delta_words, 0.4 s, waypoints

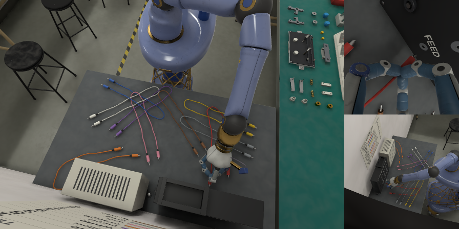R 161 760 73, -16 82 -55, -95 -29 -15, 0, tips 0 -9 133, 5 3 130, -7 6 134. Base. Camera 809, 2 92 39, 100 -2 0

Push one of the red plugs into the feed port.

R left 3 up 2 near 17 tipnear 2 ccw 1 close 1t500511492i490494492m514490487
